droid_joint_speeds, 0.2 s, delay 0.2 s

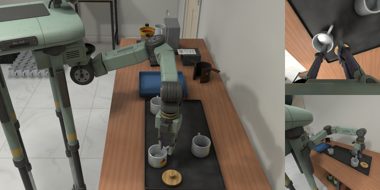R joints 21 109 89 95 71 87 -156, 398 -497 908, -3 -2 -100, 65 -76 0, 30. Torso joints 612. Base. Camera -27 -1161 1674, 36 74 -56, 90 -43 1

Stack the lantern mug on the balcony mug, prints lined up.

[0.00, -0.11, 0.15, 0.10, 0.15, -0.16, -0.06, 0.75, 0.000, 0.000, 0.000, 0.00]
